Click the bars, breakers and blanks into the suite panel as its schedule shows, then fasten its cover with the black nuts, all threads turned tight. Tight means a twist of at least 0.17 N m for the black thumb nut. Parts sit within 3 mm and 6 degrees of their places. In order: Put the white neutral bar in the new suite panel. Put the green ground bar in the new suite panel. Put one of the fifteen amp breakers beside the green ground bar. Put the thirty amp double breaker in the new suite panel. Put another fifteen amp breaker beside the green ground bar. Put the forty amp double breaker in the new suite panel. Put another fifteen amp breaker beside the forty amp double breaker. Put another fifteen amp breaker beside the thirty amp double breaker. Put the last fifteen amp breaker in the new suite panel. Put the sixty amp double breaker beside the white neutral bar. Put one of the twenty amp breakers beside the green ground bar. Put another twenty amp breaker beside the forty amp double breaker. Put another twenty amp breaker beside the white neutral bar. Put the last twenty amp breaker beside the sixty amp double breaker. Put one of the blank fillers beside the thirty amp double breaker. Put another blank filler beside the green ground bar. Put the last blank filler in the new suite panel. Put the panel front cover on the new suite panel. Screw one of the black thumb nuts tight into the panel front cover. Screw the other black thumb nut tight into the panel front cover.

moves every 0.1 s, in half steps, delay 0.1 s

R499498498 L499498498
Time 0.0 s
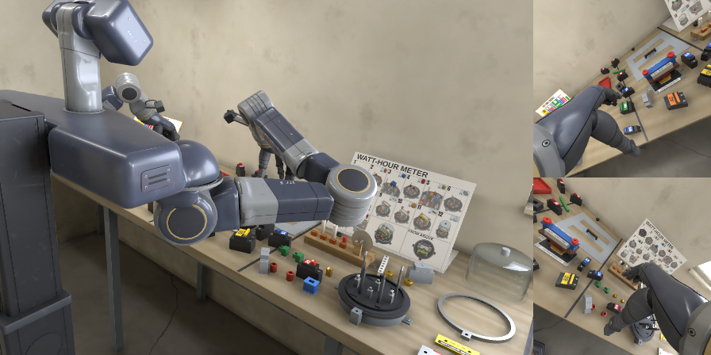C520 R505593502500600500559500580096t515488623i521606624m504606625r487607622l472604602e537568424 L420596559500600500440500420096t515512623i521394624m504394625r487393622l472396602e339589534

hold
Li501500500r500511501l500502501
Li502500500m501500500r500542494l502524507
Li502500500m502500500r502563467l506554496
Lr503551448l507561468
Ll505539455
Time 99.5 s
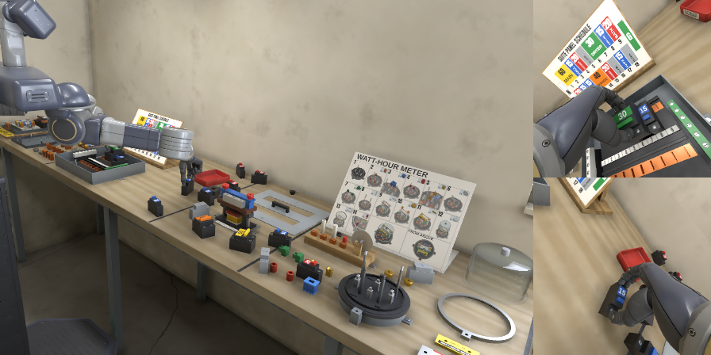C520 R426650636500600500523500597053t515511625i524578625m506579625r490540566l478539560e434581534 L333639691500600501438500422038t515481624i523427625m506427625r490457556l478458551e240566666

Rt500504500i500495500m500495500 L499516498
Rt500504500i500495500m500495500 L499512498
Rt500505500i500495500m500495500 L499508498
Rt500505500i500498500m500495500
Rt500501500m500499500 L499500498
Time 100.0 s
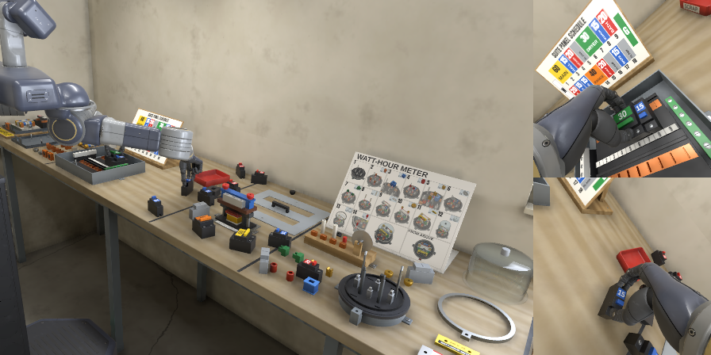C520 R426650636500600500523500597042t515515625i524572625m506572626r490540566l478539560e434581534 L333644691499600501438500422038t515481624i523427625m506427625r490457556l478458551e241570666

Rt500509498i500496499m500497498r500500499l501500499
Rt501517497i499492498m500493497r500500497l501500497
Rt501522496i499490498m499490497
Rr500500497
Rt502521496i499489498m499489497r500500497l501500498 L500498498
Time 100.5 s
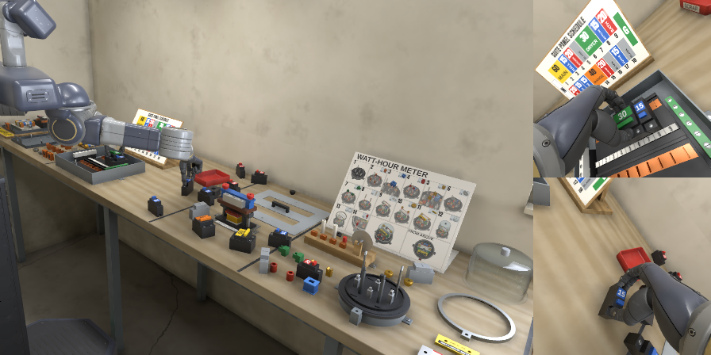C520 R426650636500600500523500597039t515517624i524571625m506571625r490540563l479539557e434581534 L333644691499600501438500422038t515481624i523427625m506427625r490457556l478458551e241571666

R498490500l501500498 L500504498
R498482500m500490497r500500497l500500498 L499512498e503504503
R499476498r500500497l500500498 L499516498e505508503
R499472498 L499518498e505512503
R498474500r500501498l500501498 L497524497e505514503
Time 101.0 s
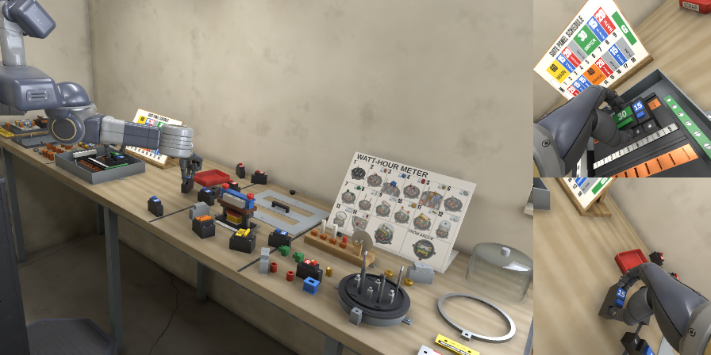C520 R426646636500600500523500597039t515517624i524571625m506571625r491540559l479540554e434580534 L334645691500600501438501422038t514481624i523428625m506427625r490457556l478458551e241571666

R500480502 L496530499
R500490502
Rr499501499l500501499
hold
hold
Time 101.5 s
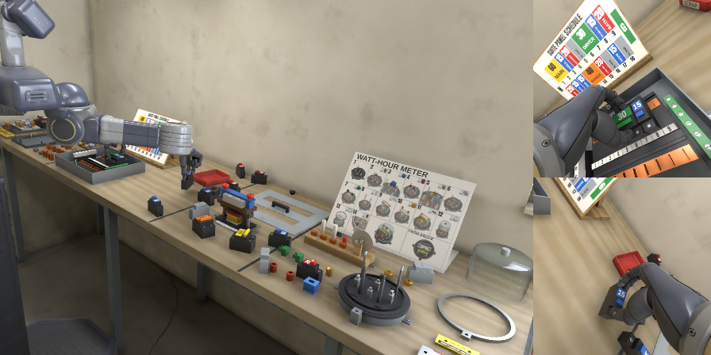C520 R426643636500600500523499597039t515517624i524571625m506571625r490541557l478541552e434578534 L334647691500600501438501422039t514481624i522428625m506427625r490457556l478458551e242572667

Rr500502499l500501499
hold
hold
R500498502 L497520497
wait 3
L497512497
L497502497
L497496497
R499498498 L497492497
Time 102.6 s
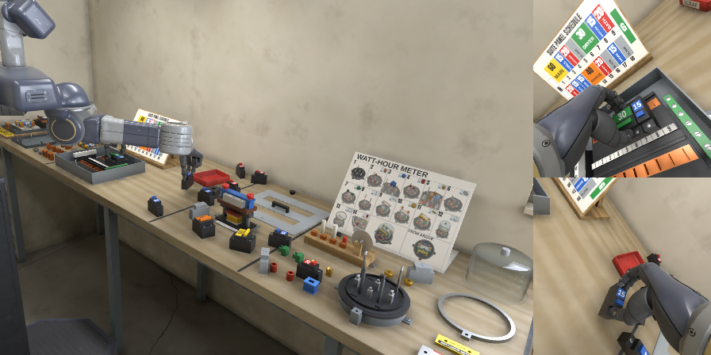C520 R426643637500600500523500597039t515517624i524571625m506571625r490543556l478542551e434578534 L334647691500600501438500422039t514481624i523428625m506427625r490457556l478458551e242572667

hold
L499492498
hold
hold
L499496498
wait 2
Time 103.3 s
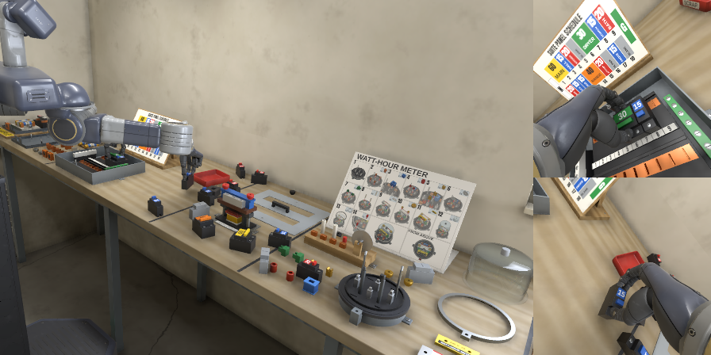C520 R426643637500600500523500597039t515517624i524571625m506571625r490543556l478542551e434578534 L334647691500600501438501422039t514481624i523427625m506427625r490457556l478458551e241572666

hold
R498490500 Lt501488498i500506499m500506498
R494482500 Lt500498500i500501500m500501500
R479472503500502500500 Lt500501500i500499500m500499500
R457466508500506500500 L497492497t500502500i500497500m500497500
R421462519500510500500e498478547 L497474497t500503500i500496500m500496500
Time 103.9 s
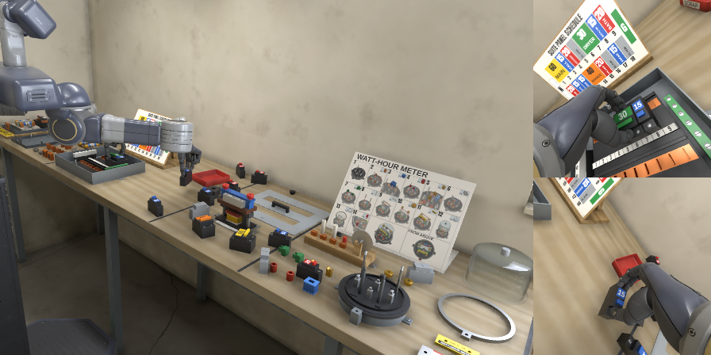C520 R423638637500600500524500597039t515517624i524571625m506571625r490543556l478542551e434576535 L334646691500600501438501422042t514483624i523426626m506425626r490457556l478458551e241572666

R387462529500514500500e494472573 L494450500t500506500i500494500m500494500r500501501l500501501
R369464535500516500500e485474599 L480424513t500513500i500487500m500487500r500501502
R365466536500516500500e476482610 L462404527t501516500i500484500m500484500r500502506l500501504
R365472536500518500500e463484623 L448396541498500500500t501512500r500501504l501503505e450468461
R364482533500518500500e447490629 L442406543r500503504l501502506e450492461
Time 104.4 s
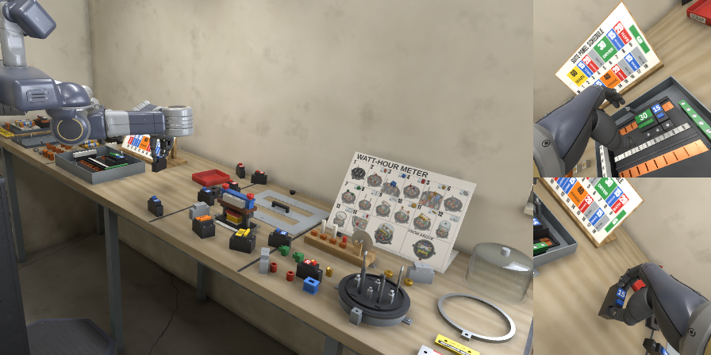C520 R392629646500600500537500593039t515517624i524571625m506571625r490543556l478542551e431570555 L328627695499600501438501422073t515497624i523409626m506409626r490459560l478459553e236560662

R363490535500518500500e430494629 L455436532r500502503
R363496535500516500500e412500626 L475464518r500501503l500499503
R365498536500516500500e401502615 L490484506l500500502
R365500534500518502500e389508604 Lr500500502
R368498532502516500500e380510589 L501498496500500500500r500499501
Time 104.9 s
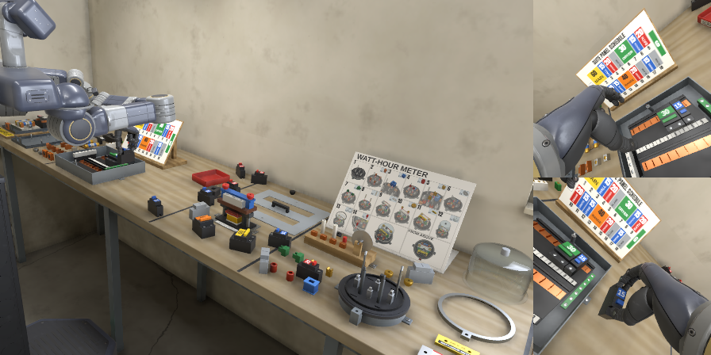C520 R355628657500600500552500585039t515517624i524571625m506571625r490543556l478542551e410568589 L319615702500600500438500422080t515501624i523406626m506406626r490461564l478461559e228558655

R375498530502514500500e381506571 Li501499500r500499501
R395500523500512500500e392504551 Lr500499501
R419496517500510500500
R450498510502506500500
R476498504
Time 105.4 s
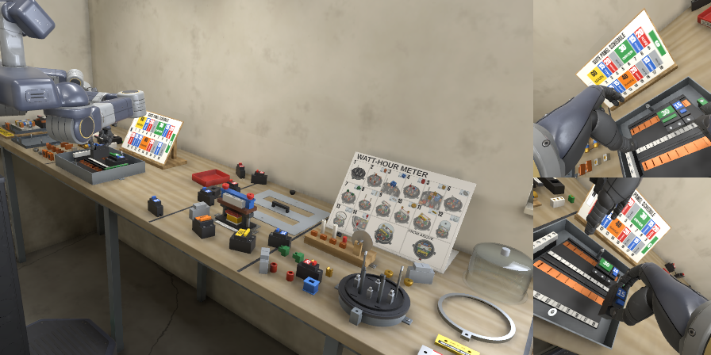C520 R326627664501600500562500578039t515517624i524571625m506571625r490543556l478542551e381570607 L319615702500600500438500422080t515501624i524406626m506406626r490460566l478461560e229558655

R494498499
R499498498
hold
R499498498500500500500
hold
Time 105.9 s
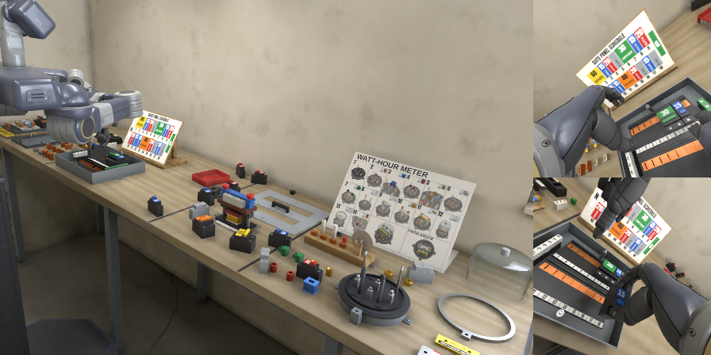C520 R324628665500600501562499578039t515517624i524571625m506571625r490543556l478542551e377570608 L320615702500600500438500422080t515501624i524406626m506406626r490460566l478461560e229558655

hold
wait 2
R501496494
R502496492 L501498496
hold
hold
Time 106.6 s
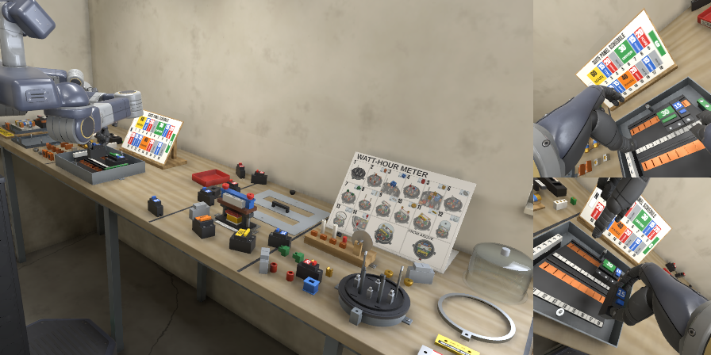C520 R324627664500600500562499578039t515517624i524571625m506571625r490543556l478542551e378570608 L320615702500600500438500422080t515501624i524406626m506406626r490460566l478461560e229558655

L501498496
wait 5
R502502499502502500500
R504508501501504502500
R504516501501504502500
R502520500502502500500
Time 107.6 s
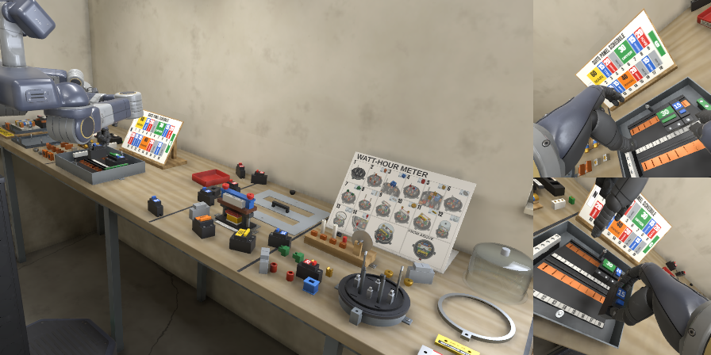C520 R325629665499600501564500577039t515517624i524571625m506571625r490543556l478542551e378571608 L320615702500600500438500422080t515501624i524406626m506406626r490460566l478461560e229558656

R500528498
R499532498
R500536498e496514501
R501540496502500500500
R499538496
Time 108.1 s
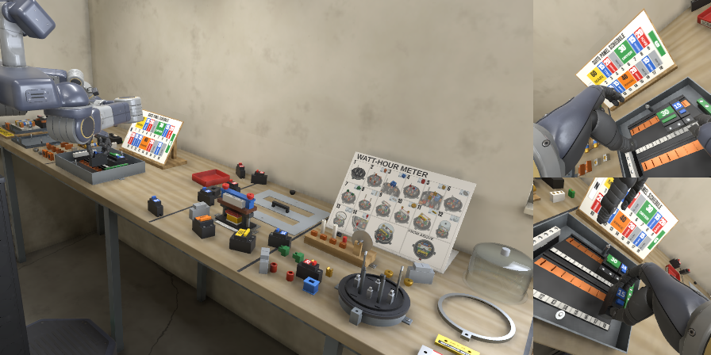C520 R325638665500600502564499577039t515517624i524571625m506571625r490543556l478542551e377575608 L320615702500600500438500422080t515501624i524406626m506406626r490460566l478461560e229557656

R501534496
R500526498
R500522498
R500518498
R501520496
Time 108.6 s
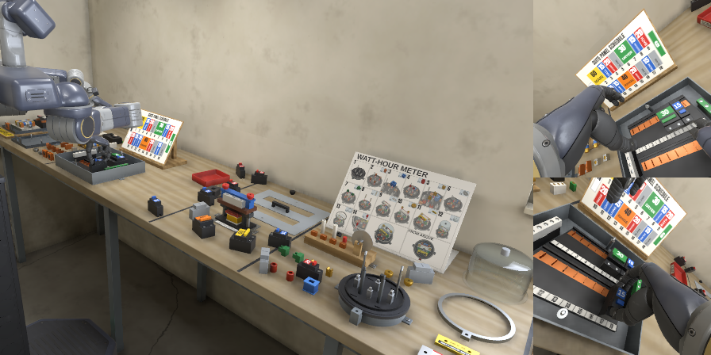C520 R325645665499600503564499577039t515517624i524570625m506570625r490543556l478542551e377580608 L320615701500600500438500422080t515501624i524406626m506406626r490460566l478461560e229557656

R503528497t501522496m500492498
R503532497e491510502
Rm500491498
hold
hold
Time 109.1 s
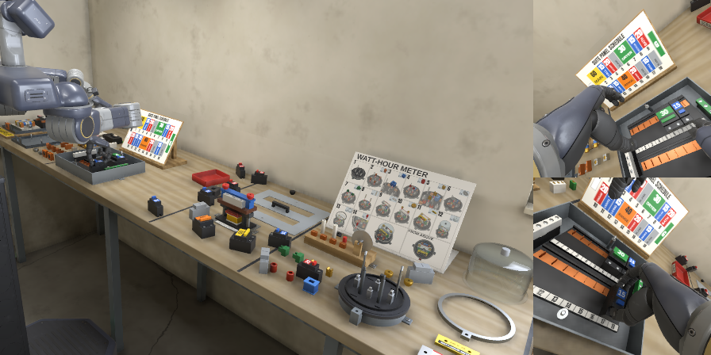C520 R325647665498600503564499577039t515516624i524570625m506570625r490543556l478542551e377580608 L320615701500600500438500422080t515501624i524406626m506406626r490460566l478461560e229557656

hold
R501514494
R501504494
R501498496
R501492496
hold
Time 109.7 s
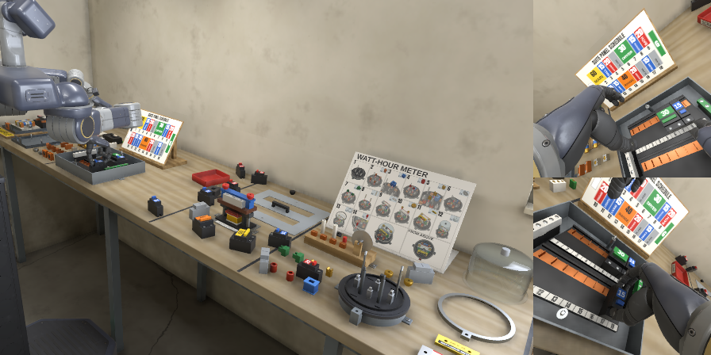C520 R325647665499600502564499577039t515516624i524570625m507570625r490543556l478542551e377580608 L320615702500600500438500422080t515501624i524406626m506406626r490460566l478461560e229558656

hold
hold
hold
R501498496
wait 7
Rt501515497i499493498m499493497
Rt500504500i500498500m500498500
R500494498t500499500i500501500m500501500
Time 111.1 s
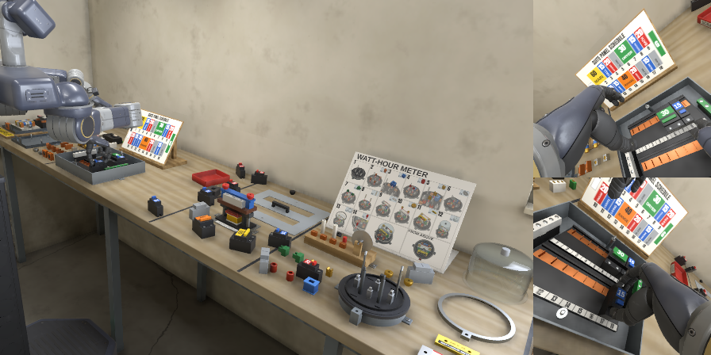C520 R325647665499600502564499577039t515516624i524570625m506571625r490543556l478542551e377580608 L320615702500600500438500422080t515501624i524406626m506406626r490460566l478461560e229557656

Rt500498500i500502500m500502500
Rt500497500i500503500m500503500
Rt500497500i500505500m500505500
Rt500489500i500514500m500514500r500499502l500500503
Rt500484500i500520500m500520500r500498506l500499504
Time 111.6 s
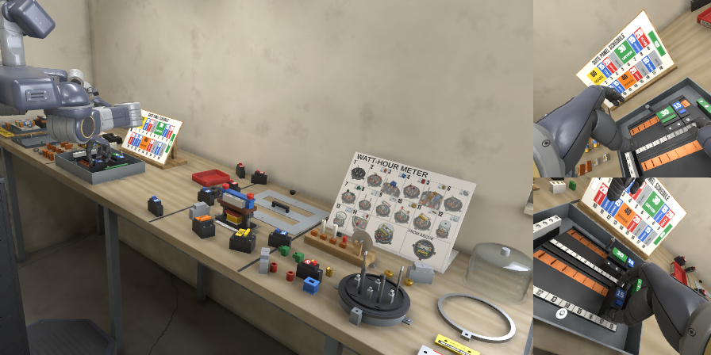C520 R325646665499600502564499577049t515512625i524575626m507576626r490543556l478542551e377580608 L320615702500600500438500422080t515501624i524406626m506406626r490460566l478461560e229557656

Rt500489499r500499504l501497506
Rt500495499r500497504l500498503
Rr500498504
Rl500500502
R501494496
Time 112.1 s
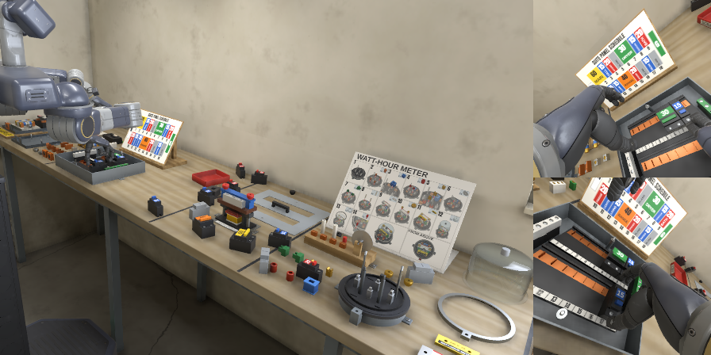C520 R325646665499600502564499577080t515499624i524594626m507594626r490539563l478540556e377580608 L320615702500600500438500422080t515501624i524406626m506406626r490460566l478461560e229557656

R501476496r500501501
R504454493500498500500r500501501l501500501
R517440482500496500500r500501501 L503498495
R537440466500490500500e555464485 L507498487500504500500
R567460441500482500500r500500501l500499501e592466464 L523498467500512500500e501498502
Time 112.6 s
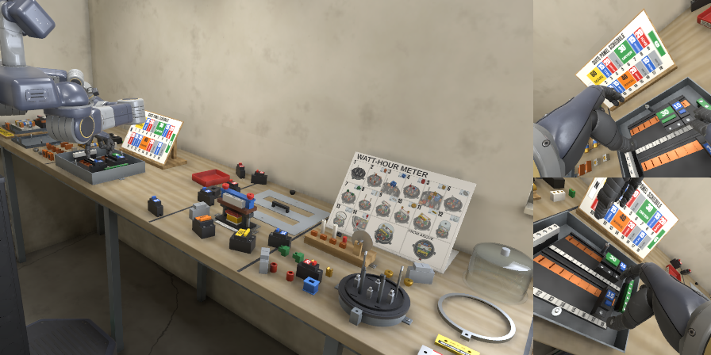C520 R327636663499600502562499578080t515499624i524594626m507594626r490540565l479540559e380576607 L320615701500600500438500422080t515501624i524406626m506406626r490460566l478461560e229557656

R591482420500474500500e621478440 L542500441500524500500e513516514
R604496407498470500500e633488416 L566498412500536500500e520536526
R609498404498468500500e629486392 L579496392500544500500e534534536
R608500401498468500500e624486371 L583498383500548500500e552514538
R606500401498470500500e611486347 L584500381500550500500e564502541
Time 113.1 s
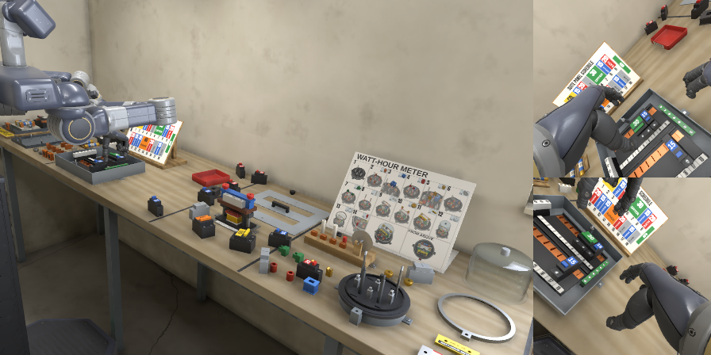C520 R353632640499600502540499592080t515499624i524594626m507594626r490540566l479539560e412570588 L336615681500600500417500444080t515501624i524406626m506406626r490460566l478461560e234562661

R605500403498470500500e592484325 L584502381500550500500e578502543
R604500407498470500500e566478304 L581506382500548500500e590508544
R604500407500470500500e537470291 L581516384500548500500e600516538
R602500408500472500500e502464288 L581524386498548500500e611518534
R593498416500474500500e475468316 L571526398498542500500e606518523
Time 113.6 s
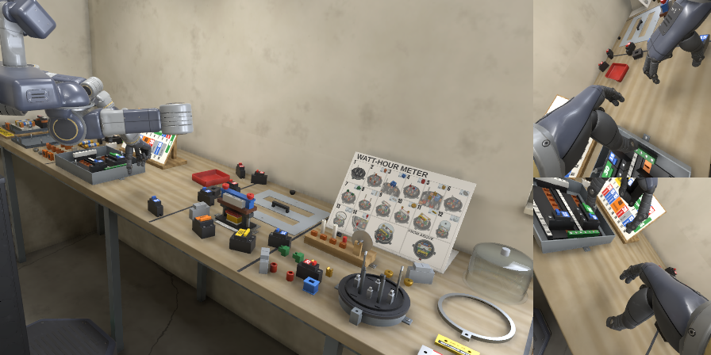C520 R382632615499600501512499599080t515499624i524594626m507594626r490540566l479539560e433564539 L359618649499600500401499488080t515501624i524406626m506406626r490460566l478461560e256563672

R582498428498476500500e461480352 L561522412500536498500e596518514
R576498435498478500500e454484381 L556520417500534498500e591518507
R574500436500478498500 L556520419499534498500e596520497
R574500434500478498500e452542403 L558522420498534500500e593522491
R575500430500476500500e451600409 L561522414500536500500e599522486
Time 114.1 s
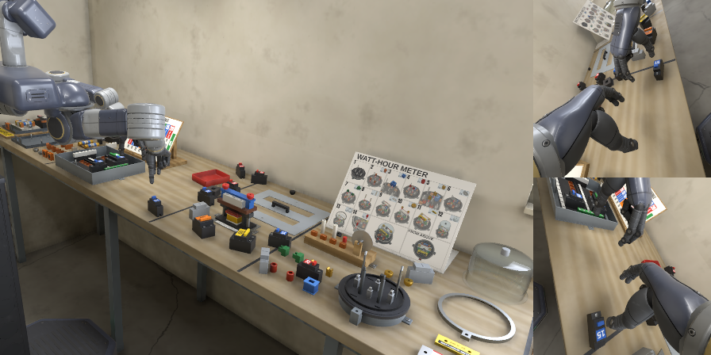C520 R404632596499600501491499600080t515499624i524594626m507594626r490540566l479539560e423559498 L376624625500600500403500523080t515501624i524406626m506406626r490460566l478461560e283568675

R587500419500472500500e449606425 L571526400500542498500e615530471
R600500408499468498500 L578528388500546498500e624536457
R605498405499466498500 L581530386500548500500e624540441
R604498407498466500500 L575528393498546500500e610542433
R602500408498468500500 L561528412499538498500e587536435
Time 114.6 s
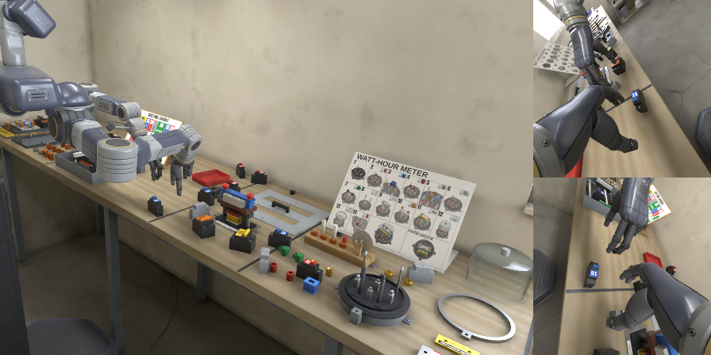C520 R431632572499600501465499594080t515499624i524594626m507594626r490540566l479539560e410579480 L397632596499600500420499560080t515501624i524406626m506406626r490460566l478461560e315576665

R594500415499470498500 L545524435499528498500e564530444
R578500429497474497500 L526514461499516498500
R557506446496480499500 L511508480499508498500
R535518470496488499500 L501502494
R516526486499494498500 L498500500
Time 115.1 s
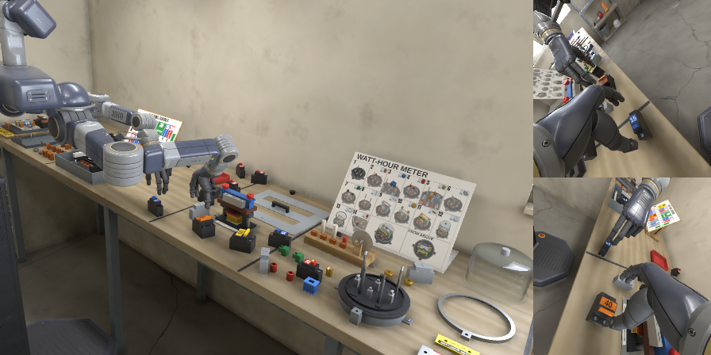C520 R452634553499600501445499583080t515499624i524594626m507594626r490540566l479539560e413581483 L407637583500600500433500575080t515501624i524406626m506406626r490460566l478461560e330583653

R506520493
hold
R498500500
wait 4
R496498501 L496498501
R493498502 L493498502
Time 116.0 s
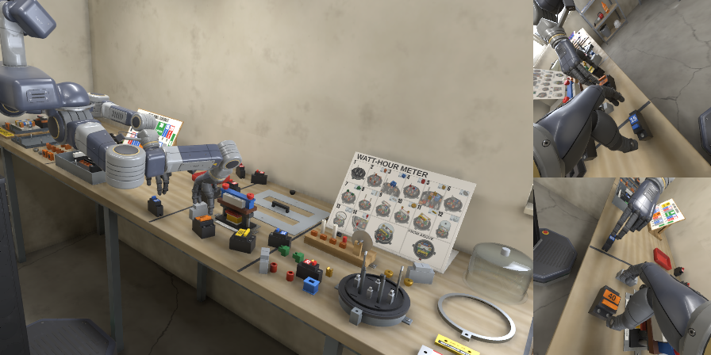C520 R454637552500600500443500582080t515499624i524594626m507594626r490540566l479539560e413584484 L407637583500600500433500574080t515501624i524406626m506406626r490460566l478461560e330583653

R493498502
hold
L496500499
hold
hold
hold
